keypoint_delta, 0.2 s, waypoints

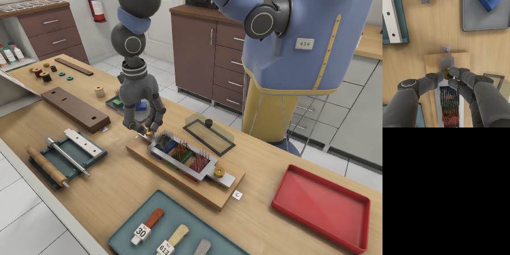R -144 426 492, 1 100 1, 69 -1 72, 9, tips 0 -16 177, 15 15 178, -15 15 178. Base. Camera 512, -1 66 75, 100 1 0

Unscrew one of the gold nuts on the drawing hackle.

R499501503496499510501499487t500499500i500500500m500501500 B500500500
